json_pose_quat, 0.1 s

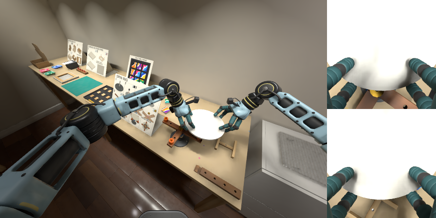R 498 -296 187, 3 49 -87, 100 -5 1, 71, tips 19 -43 131, 19 43 131, -19 43 131, -19 -43 131. L 508 -130 187, -3 -49 -87, -100 5 0, 70, tips 19 43 131, 19 -43 131, -19 -43 131, -19 43 131. Base. Head 0 43. Camera 137 -2 616, 73 0 -68, 0 -100 0
{"right": {"position": [0.498, -0.296, 0.187], "rotation": [0.175, -0.700, -0.667, -0.188], "gripper": 0.071, "thumb": [0.019, -0.043, 0.131], "index": [0.019, 0.043, 0.131], "middle": [-0.019, 0.043, 0.131], "ring": [-0.019, -0.043, 0.131]}, "left": {"position": [0.508, -0.130, 0.187], "rotation": [0.184, 0.665, -0.702, 0.176], "gripper": 0.070, "thumb": [0.019, 0.043, 0.131], "index": [0.019, -0.043, 0.131], "middle": [-0.019, -0.043, 0.131], "ring": [-0.019, 0.043, 0.131]}, "base": [0.000, 0.000, 0.000], "head": [0.001, 0.750]}

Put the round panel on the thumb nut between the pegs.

{"right": {"position": [0.498, -0.294, 0.187], "rotation": [0.176, -0.699, -0.666, -0.190], "gripper": 0.070, "thumb": [0.019, -0.044, 0.132], "middle": [-0.019, 0.039, 0.131], "ring": [-0.019, -0.038, 0.130]}, "left": {"position": [0.506, -0.133, 0.187], "rotation": [0.186, 0.664, -0.703, 0.177], "middle": [-0.019, -0.037, 0.132], "ring": [-0.019, 0.038, 0.131]}, "base": [0.000, 0.002, 0.014]}
